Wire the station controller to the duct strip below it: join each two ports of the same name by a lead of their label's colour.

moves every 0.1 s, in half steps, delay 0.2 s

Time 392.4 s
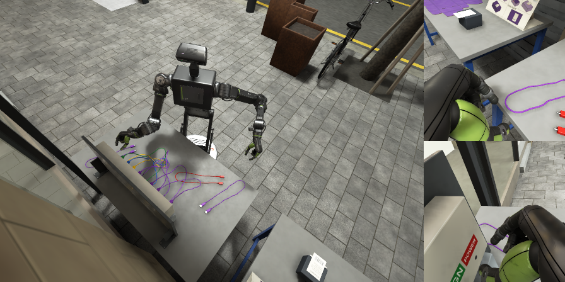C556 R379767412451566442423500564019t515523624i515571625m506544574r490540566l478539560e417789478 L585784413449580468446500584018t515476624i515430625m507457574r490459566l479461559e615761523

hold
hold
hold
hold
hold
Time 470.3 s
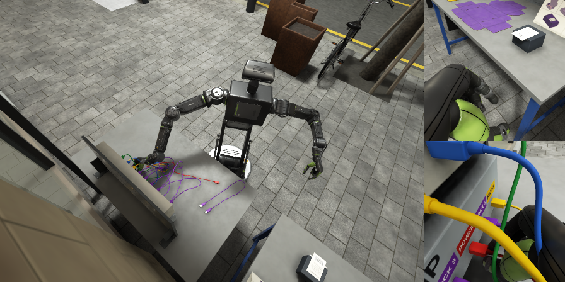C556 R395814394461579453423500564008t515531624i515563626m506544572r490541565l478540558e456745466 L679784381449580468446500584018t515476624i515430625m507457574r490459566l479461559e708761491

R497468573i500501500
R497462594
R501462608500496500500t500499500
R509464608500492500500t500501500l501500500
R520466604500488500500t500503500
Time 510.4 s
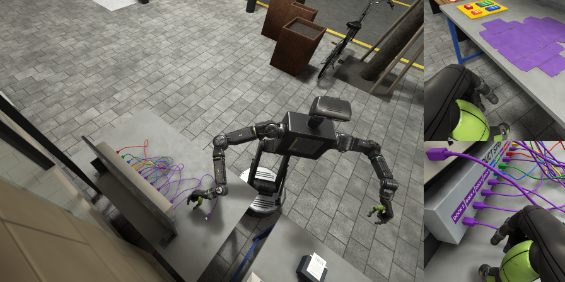C556 R499807335457572445421500562018t515524625i515570626m506543574r490540566l478539560e536759419 L760784315449580468447500585018t515476624i515430625m507457574r490459566l479461559e790761425

R597528477512496491500
R575538479509496493500
R549540482505498496500
R523526492
R508508498
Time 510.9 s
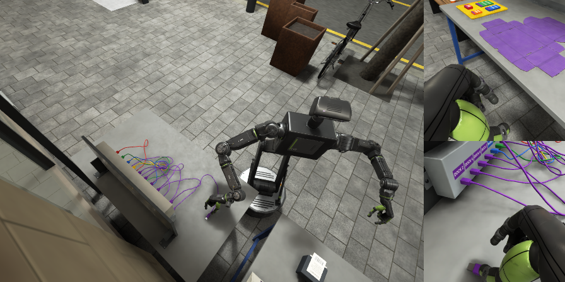C556 R523814330464579451419499559018t515523625i515570626m506543574r490540566l478539560e542767409 L760784315449580468447500585018t515476624i515430625m507457574r490459566l479461559e790761425

hold
hold
R485508498t500501500i500498500
R474520497t501510498i501490498m500500499r500500499l501500499
R481532497t500504500i500496500m500500501r500499500l501500500
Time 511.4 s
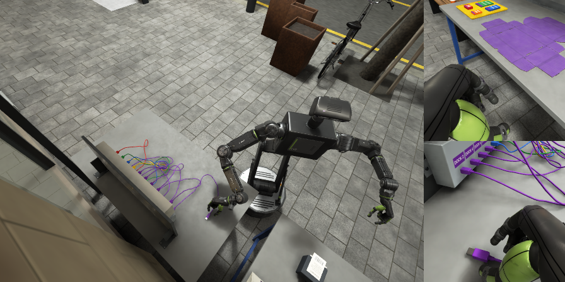C556 R525817329464580451419500559018t515523625i515570626m506543574r490540566l478539560e543768409 L760784315449580468447500585018t515476624i515430625m507457574r490459566l479461559e790761425

R492540500t501513497i502488497m500500499r500500499l500500499
R498534501t500498500i500502500m500500501r500500501l500500501
R501520502i499503501
R501510502t499494501i498506501
Rt499496501i499504501
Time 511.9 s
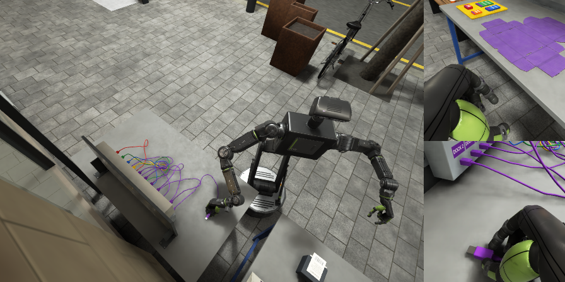C556 R522825328464580451419500559007t516531623i516562624m506543574r490540566l479539559e545771408 L760784315449580468447500585018t515476624i515430625m507457574r490459566l479461559e790761425

Rt499497501i499504501r500500499
Ri499504501
Rt498497501i499505501
R498502501t498497501
R498502499t498503501i499499501
R498502499t499505500i500497500
Rt499506500i500495500
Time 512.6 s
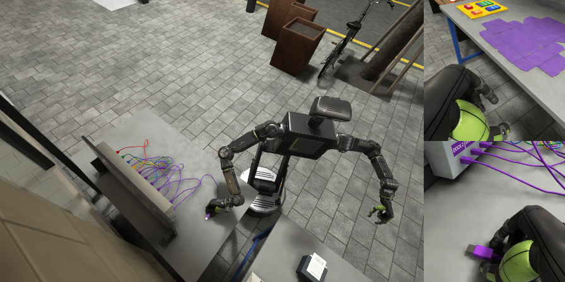C556 R522825328464579451419499559012t516528625i515566626m506543575r490540566l479539560e545771408 L760784315449580468447500585018t515476624i515430625m507457574r490459566l479461559e790761425

Rt500507499i501493499
R498502501t499506500
Rt499502500i500498500
Rt500512496i502489496m500500498r500500499l500500498
Rt501522491i504478491m500500497r500500497
Rt503531485i506470485m500500497l501500497
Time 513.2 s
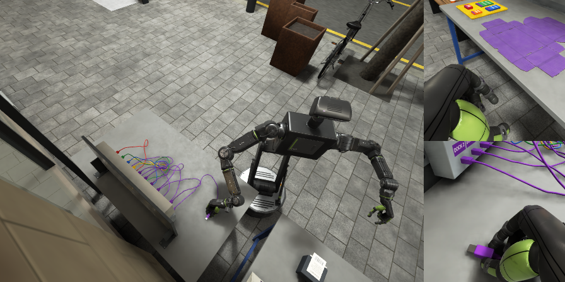C556 R522825328464580451419500559004t516533625i516561626m506543575r490540566l479539560e545771408 L760784315449580468447500585018t515476624i515430625m507457574r490459566l479461559e790761425

Rt502530486i505472486m500500497r500500497
Ri504471486m500500497r500500497l501501497
Rm500500497
Rm500500497r500500497l500500498
Rm500500497r500500497l500500498
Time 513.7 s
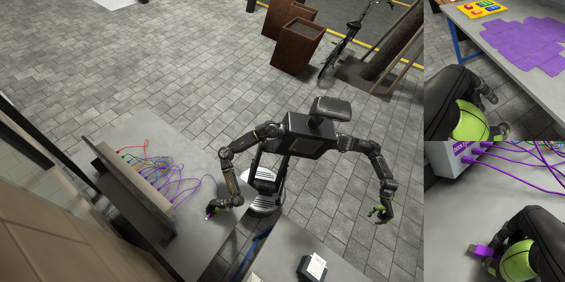C556 R522825328464580451419499559001t516535624i516560625m506544570r490540562l479540556e545771408 L760784315449580468447500585018t515476624i515430625m507457574r490459566l479461559e790761425

R499498502
R499492502m500500497r500501497l500501498
R499482502t502525489i504473488m500500497l500501498
R498468501t502517494i502481493l500501498e490482501
R500456500t501512496i501486495m500501498r500501499l500501498
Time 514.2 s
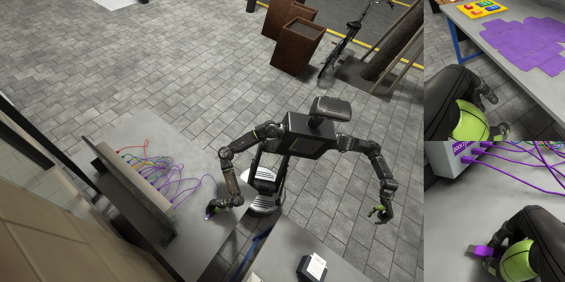C556 R522825328464580452419499559001t516536624i517560625m507544566r490540558l479540553e545771408 L760784315449580468447500585018t515476624i515430625m507457574r490459566l479461559e790761425

R500448500
R499450502r499502499
R501470502
R501488502
hold
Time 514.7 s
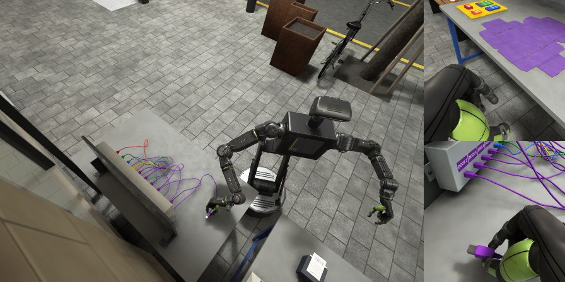C556 R522814328464580451419499559003t516535624i515560625m507545563r490542556l478542551e542766409 L760784315449580468447500585018t515476624i515430625m507457574r490459566l479461559e790761425

hold
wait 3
R499500502
hold
hold
hold
